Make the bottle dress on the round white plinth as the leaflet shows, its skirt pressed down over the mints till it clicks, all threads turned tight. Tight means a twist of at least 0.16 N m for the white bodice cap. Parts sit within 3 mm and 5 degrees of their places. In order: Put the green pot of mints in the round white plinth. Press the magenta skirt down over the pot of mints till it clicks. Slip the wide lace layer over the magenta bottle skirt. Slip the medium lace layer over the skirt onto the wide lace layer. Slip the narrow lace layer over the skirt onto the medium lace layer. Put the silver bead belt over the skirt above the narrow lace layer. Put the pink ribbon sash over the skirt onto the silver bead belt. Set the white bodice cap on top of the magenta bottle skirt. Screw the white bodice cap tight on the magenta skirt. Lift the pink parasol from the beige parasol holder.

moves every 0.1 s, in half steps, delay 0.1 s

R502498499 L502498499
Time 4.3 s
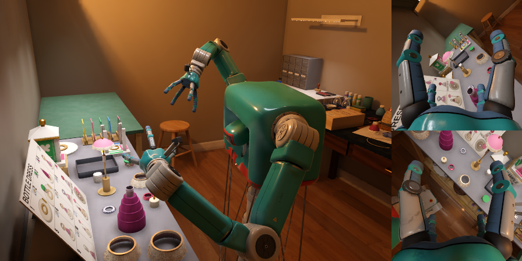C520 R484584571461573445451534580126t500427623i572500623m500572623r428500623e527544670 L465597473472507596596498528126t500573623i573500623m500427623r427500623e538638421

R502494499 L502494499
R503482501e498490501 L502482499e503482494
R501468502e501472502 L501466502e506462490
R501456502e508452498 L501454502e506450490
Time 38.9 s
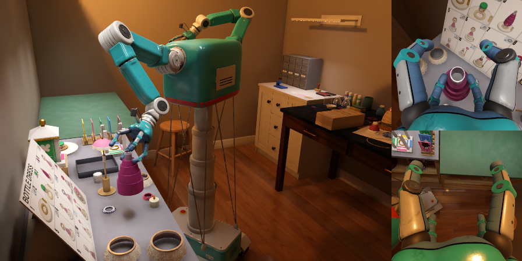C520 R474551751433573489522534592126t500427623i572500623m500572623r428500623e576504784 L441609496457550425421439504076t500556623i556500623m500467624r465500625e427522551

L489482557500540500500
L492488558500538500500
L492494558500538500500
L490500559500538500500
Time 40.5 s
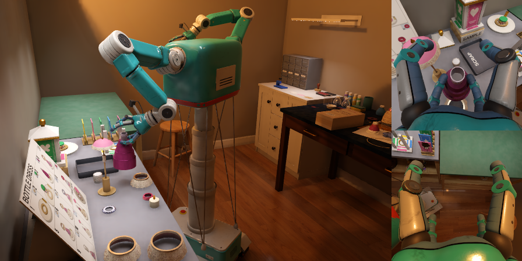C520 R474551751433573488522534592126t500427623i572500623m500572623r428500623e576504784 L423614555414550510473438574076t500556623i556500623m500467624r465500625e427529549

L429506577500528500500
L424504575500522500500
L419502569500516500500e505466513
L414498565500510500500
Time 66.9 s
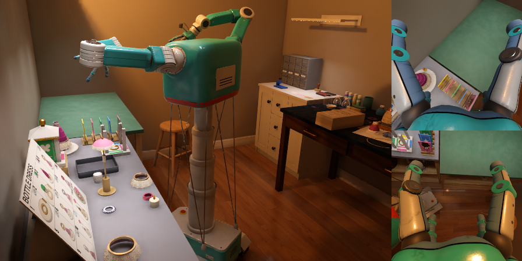C520 R474551751433573488522534592126t500427623i572500623m500572623r428500623e576504784 L367565673431553549507437578126t500589613i589500613m500411612r411500613e399538572

L545462551500514509500
L525478527500508504500
L509490509501504502500
L502496499
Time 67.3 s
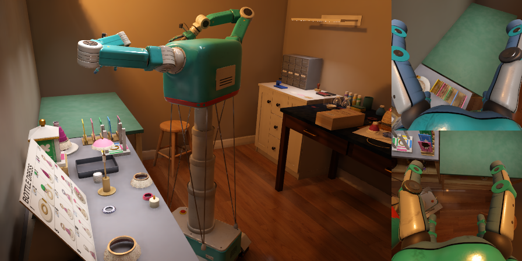C520 R474551751433573488522534592126t500427623i572500623m500572623r428500623e576504784 L375558682433550555517438577126t500589613i589500613m500411612r411500613e392540583

hold
hold
L490512485500498500500t500493505i495500504m500505504r505500504
L479530468500496500500t500488508i488500508m500512508r512500508
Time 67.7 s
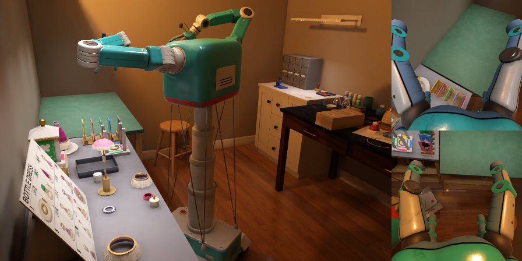C520 R474551751433573488522534592126t500427623i572500623m500572623r428500623e576504784 L374558682433550556517438576126t500589613i589500613m500411613r411500613e392540583

L471550448500494500500t500495503i494500503m500506503r506500503
L463564433500492500500t500497502i497500502m500503502r505500503
L460574419500490500500i499500501m500502501r503500502
L460580410500490500500t500494503i490500505m500510505r511500505
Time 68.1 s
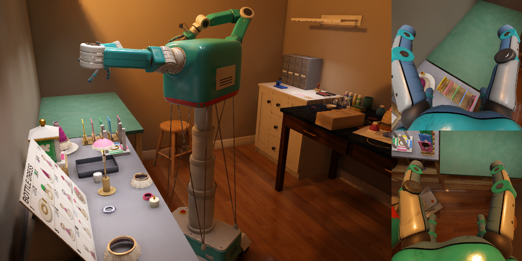C520 R474551751433573488521534592126t500427623i572500623m500572623r428500623e576504784 L367571670431550552513438577126t500581618i581500618m500418617r419500618e398540572

L466582405500490500500t500498501i498500501m500502501r503500501
L474580401499490498500t500499500i498500501m500501500r502500501
L485576397499492498500t500493503i490500504m500509504r510500504
L495576395499492498500t500501500i499500500m500500501r502500501
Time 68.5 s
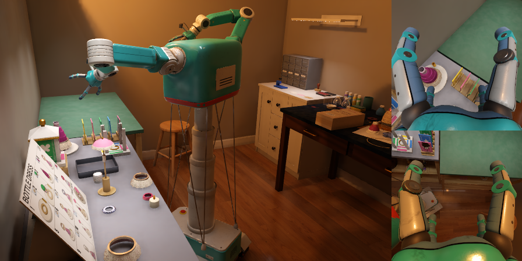C520 R474551751433573488521534592126t500427623i572500623m500572623r428500623e576504784 L360588650427551547507438578126t500578620i577500620m500423620r425500621e410536560

L509570392497492499500t500493503i490500504m500509504r509500503
L523564391497494499500t500503499i505500499m500496499r493500498
L539556392499496498500t500502499
L551550395499496498500i506500498m500495498r493500497
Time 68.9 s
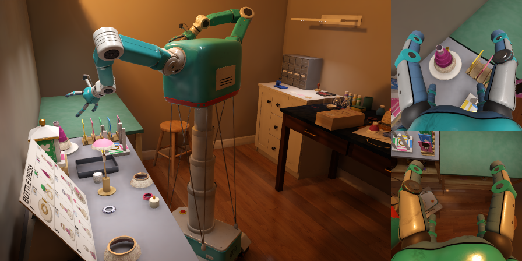C520 R474551751433573488521534592126t500427623i572500623m500572623r428500623e576504784 L364606623426553542502440580126t500576621i575500622m500425622r425500622e421525554

L567538398499498498500
L578528403499498498500
L590520408500500496500
L597514414500502496500
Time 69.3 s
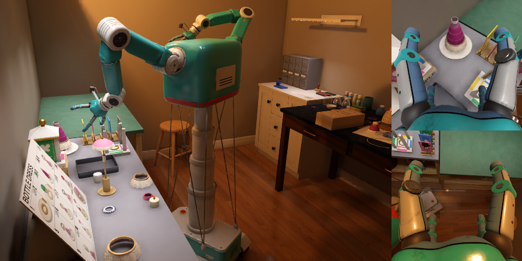C520 R474551751433573488521534592126t500427623i572500623m500572623r428500623e576504784 L378613604426554540500440580126t500577621i577500621m500423621r423500621e424518555

L598508415498500496500
L598504415498498496500
L595500413499494498500
L592498408499490498500
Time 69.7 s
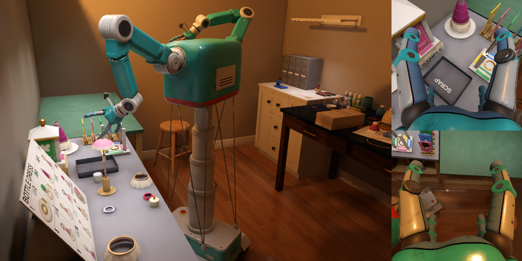C520 R474551751433573488521534592126t500427623i572500623m500572623r428500623e576504784 L399615586428557539497441581126t500577621i577500621m500423621r423500621e426513557

L587496403499486498500
L584492400499484498500
L580488398500478500500
L574484394500474500500
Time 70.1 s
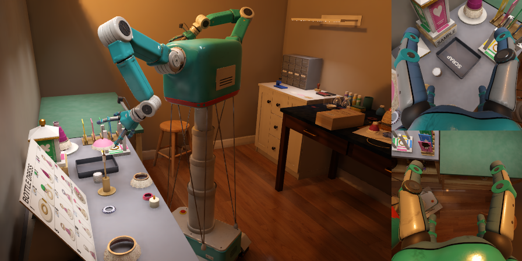C520 R474551751433573488521534592126t500427623i572500623m500572623r428500623e576504784 L417614564424558530487442580126t500577621i577500621m500423621r423500621e426517554

L567480391500468500500
L561478387499464503500
L553474385499458503500
L546470384499454503500
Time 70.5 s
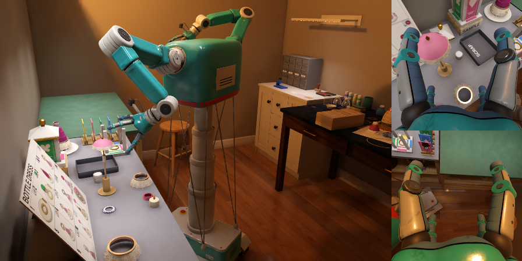C520 R474551751433573488521534592126t500427623i572500623m500572623r428500623e576504784 L431610540419557511469441575126t500577621i577500621m500423621r423500621e427526549

L538464386499450503500
L532464387498448505500
L524470386498446505500
L521478388497446504500
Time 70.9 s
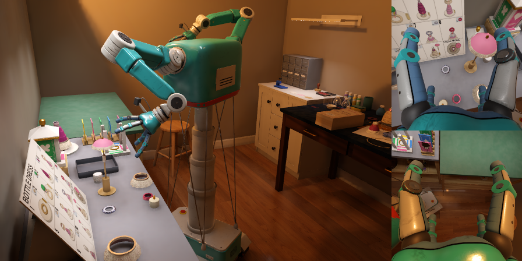C520 R474551751433573488521534592126t500427623i572500623m500572623r428500623e576504784 L440603511420555476443440556126t500577621i577500621m500423621r423500621e430530546

L519490389497446504500
L516502388497446504500
L514518387497446504500
L510532389496446502500
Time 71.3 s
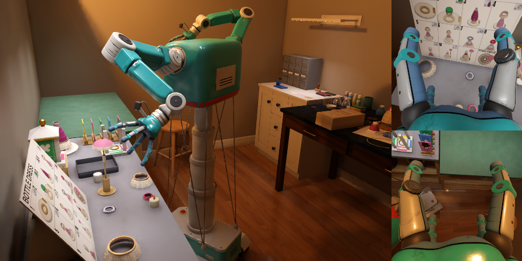C520 R474551751433573488521534592126t500427623i572500623m500572623r428500623e576504784 L443602489431552450428439534126t500577621i577500621m500423621r423500621e430531546

L508548390498446501500
L506564393498446501500e498546492
L501578398498450501500
L497588407500454500500
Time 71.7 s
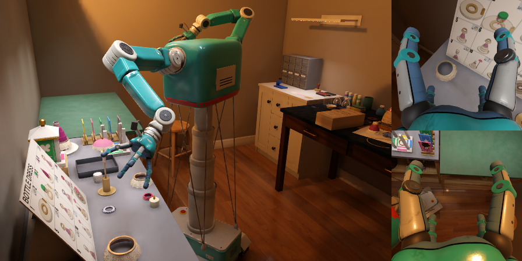C520 R474551751433573488521534592126t500427623i572500623m500572623r428500623e576504784 L446613465455550427422438506126t500577621i577500621m500423621r423500621e431538544

L497588420499460498500
L496582437499466498500
L495566455501476497500
L494548471502484499500
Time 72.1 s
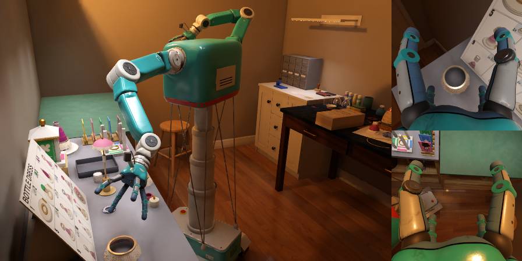C520 R474551751433573488521534592126t500427623i572500623m500572623r428500623e577504784 L446631449476550417423438485126t500577621i577500621m500423621r423500621e433554541

L497524486
hold
L501500502
hold
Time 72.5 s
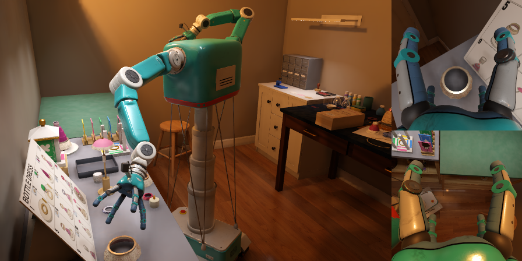C520 R474551751433573488521534592126t500427623i572500623m500572623r428500623e576504784 L445635446480551416424438481126t500577621i577500621m500423621r423500621e435560541

hold
hold
L498512488
L495524478
L495534473
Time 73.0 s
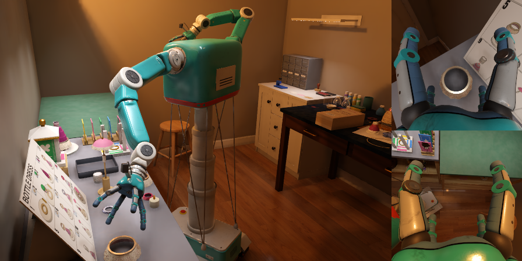C520 R474551751433573488521534592126t500427623i572500623m500572623r428500623e576504784 L445636445480551416424438481126t500577621i577500621m500423621r423500621e436562541

L496534475
L499532480
L500528487
L498526492
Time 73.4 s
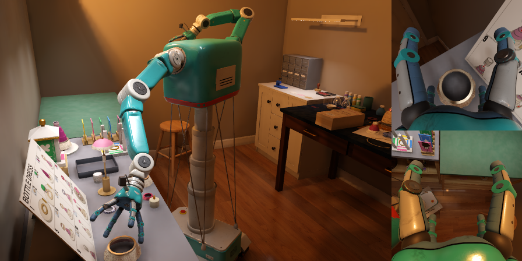C520 R474551751433573488521534592126t500427623i572500623m500572623r428500623e576504784 L444644440480551416424438481126t500577621i577500621m500423621r423500621e443572540

L498524496
L499514498
hold
hold
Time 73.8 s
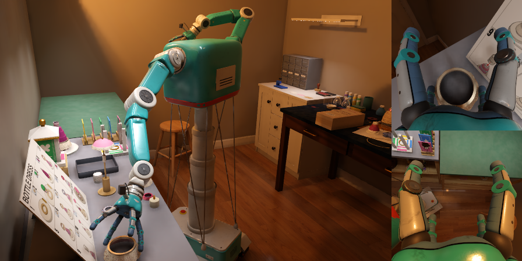C520 R474551751433573488521534592126t500427623i572500623m500572623r428500623e576504784 L444649439480551416424439481126t500577621i577500621m500423621r423500621e448579541

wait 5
Lm500503501r505500502
Lm500508503r508500503
Lm500508503r508500503
Lm500508503r508500503
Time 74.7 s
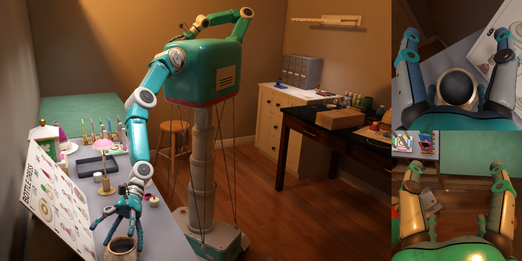C520 R474551751433573488521534592126t500427623i572500623m500572623r428500623e576504784 L444649439480551416424438481126t500577621i577500621m500427622r428500623e448579541

Lm500506502r507500502
Lm500505501
Lm500505501r506500501
Lm500506502r507500502
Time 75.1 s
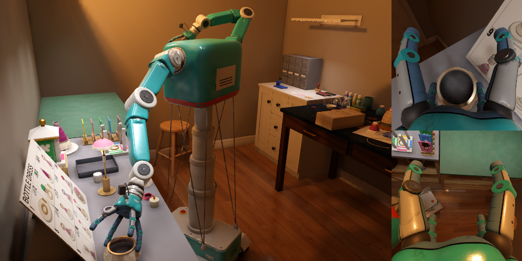C520 R474551751433573488521534592126t500427623i572500623m500572623r428500623e576504784 L444649439480551416424438481126t500577621i577500621m500432624r433500624e448579541

Lr508500502
Lr507500502
Lr506500501
Lr505500501
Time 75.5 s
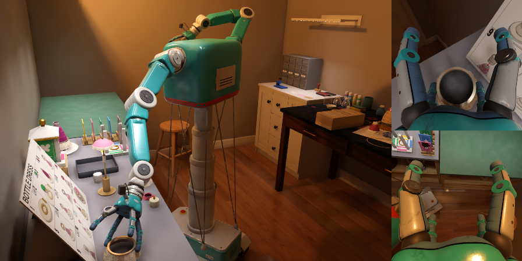C520 R474551751433573488521534592126t500427623i572500623m500572623r428500623e576504784 L444649439480551416424438481126t500577621i577500621m500432624r435500624e448579541

hold
L500496500
L500492500
L498490501
L498490501
L500488500
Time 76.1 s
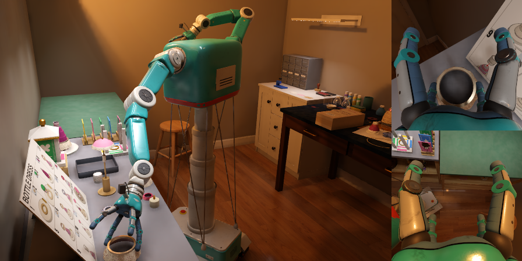C520 R474551751433573488521534592126t500427623i572500623m500572623r428500623e576504784 L444648439480551416424438481126t500577621i577500621m500432624r435500624e447577541

L502484499
L503468501
L505450506
L505424518500504500500
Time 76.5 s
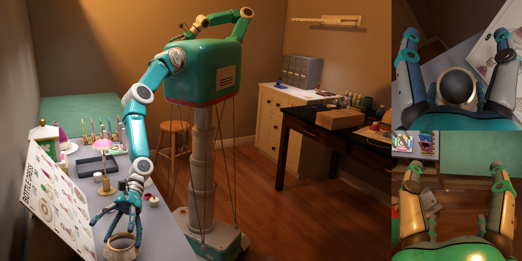C520 R474551751433573489521534592126t500427623i572500623m500572623r428500623e576504784 L444645439480551416424438481126t500577621i577500621m500432624r435500624e445573540

L508408529500508500500e450410503
L510402545500516500500
L509410561500522500500
L506422576500530500500
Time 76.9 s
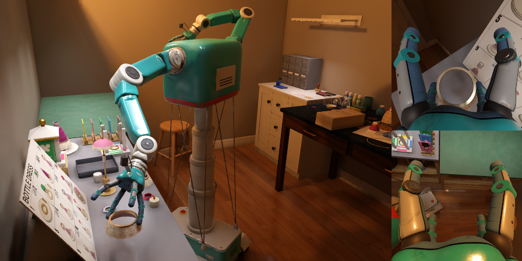C520 R474551751433573489522534592126t500427623i572500623m500572623r428500623e576504784 L446627445475550417423438486126t500577621i577500621m500432624r435500624e435555541

L504436586500536500500
L501452589502538499500
L499464589502540499500
L497476585500540500500
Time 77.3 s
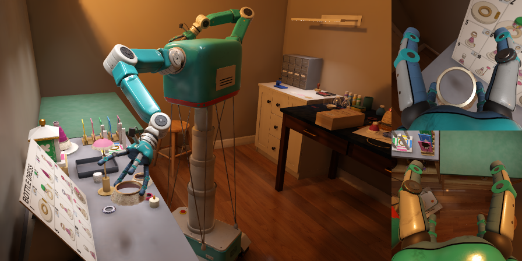C520 R474551751433573489522534592126t500427623i572500623m500572623r428500623e576504784 L446613463456550426421438505126t500577621i577500621m500432624r435500624e431540543

L497484585500540500500
L495490586500542500500
L494492584500542500500
L493498582500540500500
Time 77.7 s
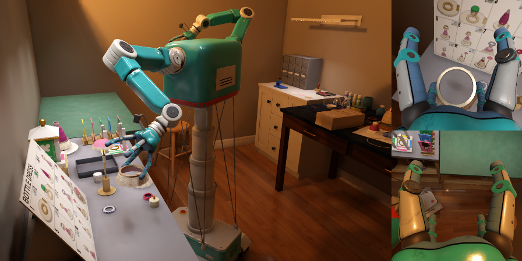C520 R474551751433573489522534592126t500427623i572500623m500572623r428500623e576504784 L444609482436550442426438528126t500577621i577500621m500432624r435500624e431537544

L493500582500540500500
L490504582502540499500
L490506582502540499500
L489506582501540502500
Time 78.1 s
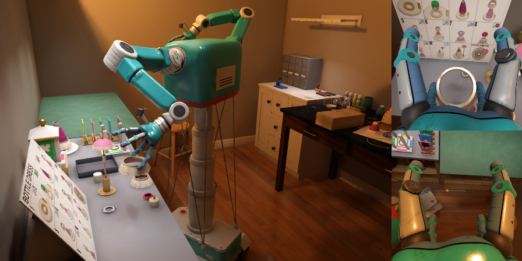C520 R474551751433573489522534592126t500427623i572500623m500572623r428500623e576504784 L442609500422550463438439548126t500577621i577500621m500432624r435500624e432538543

L485506584501540502500
L478506588500540500500
L473504591500540500500
L468502595500540500500
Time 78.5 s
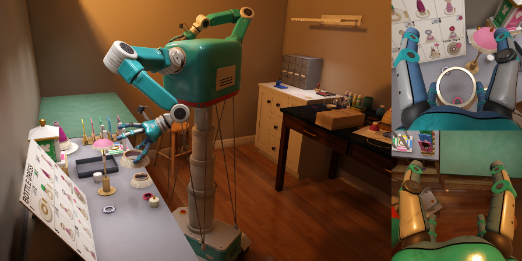C520 R474551751433573489522534592126t500427623i572500623m500572623r428500623e576504784 L438611519414550488455438564126t500577621i577500621m500432624r435500624e431538544

L463502598500540500500
L456502597500536500500
L450500595502532499500
L445500594502530499500
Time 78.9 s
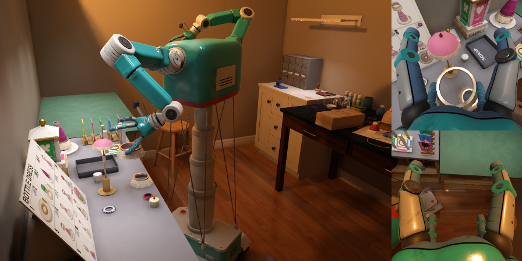C520 R474551751433573489522534592126t500427623i572500623m500572623r428500623e576504784 L430611541414550512475439575126t500577621i577500621m500432624r435500624e428532547

L440498592500526500500
L433496589500522500500
L430494586500518500500
L427492581500514500500
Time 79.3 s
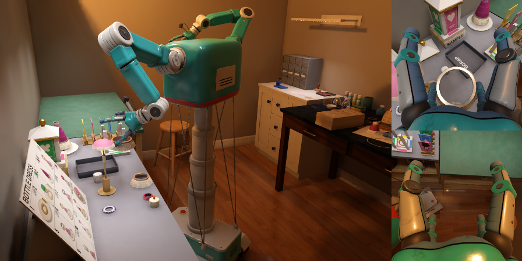C520 R474551751433573489522534592126t500427623i572500623m500572623r428500623e576504784 L417611561418550528490439578126t500577621i577500621m500432624r435500624e426521552

L423490578502512499500
L419490574502508499500
L414490569
L411488567
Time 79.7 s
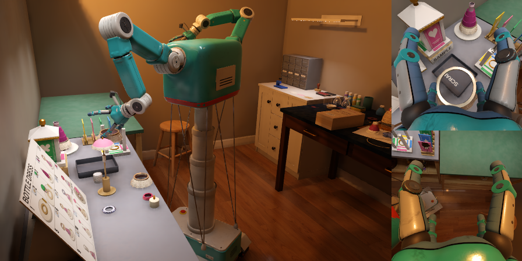C520 R474551751433573489522534592126t500427623i572500623m500572623r428500623e576504784 L401610578421550536496438579126t500577621i577500621m500432624r435500624e427512557

L409486563500498500500
L407486559500494500500
L405486556498492501500
L405486556500492500500
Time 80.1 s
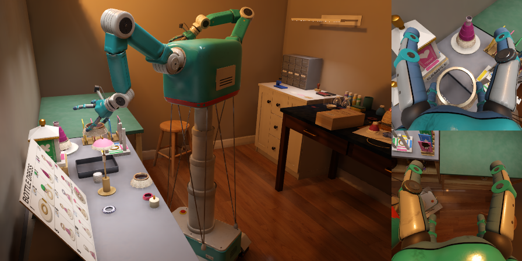C520 R474551751433573489522534592126t500427623i572500623m500572623r428500623e576504784 L381607592421550535495438579126t500577621i577500621m500432624r435500624e428510558

L404486554500490500500
L407486555500490500500
L408488557500490500500
L406490558500490500500
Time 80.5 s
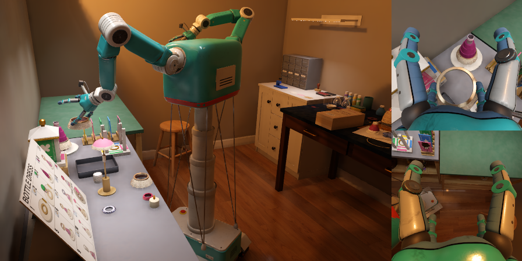C520 R474551751433573488522534592126t500427623i572500623m500572623r428500623e576504784 L361604605419550530490438578126t500577621i577500621m500432624r435500624e424516556

L406492558500490500500
L408496557500492500500
L409500559500492500500
L414504560500492500500
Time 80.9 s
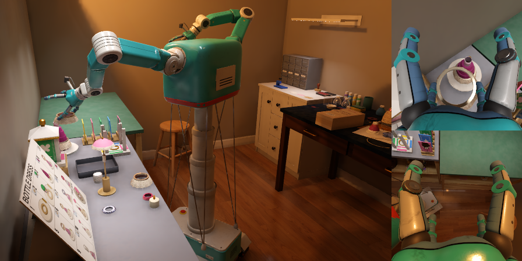C520 R474551751433573488521534592126t500427623i572500623m500572623r428500623e577504784 L340603617417550525486438577126t500577621i577500621m500432624r435500624e416533555

L425510559498494501500
L446516548498496501500
L468516534
L486510516
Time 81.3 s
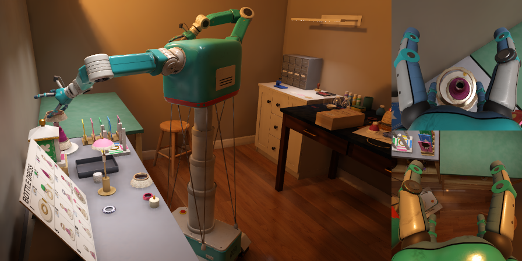C520 R474551751433573488522534592126t500427623i572500623m500572623r428500623e577504784 L324605630416550521482438576126t500577621i577500621m500432624r435500624e406552562

L497502504
L502498499500500500500
hold
hold
hold
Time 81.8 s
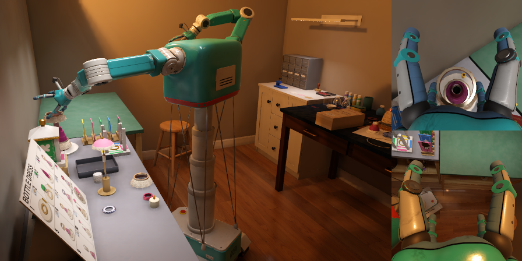C520 R474551751433573488522534592126t500427623i572500623m500572623r428500623e576504784 L322606632416550521482438576126t500577621i577500621m500432624r435500624e404554564

hold
hold
L503496496
hold
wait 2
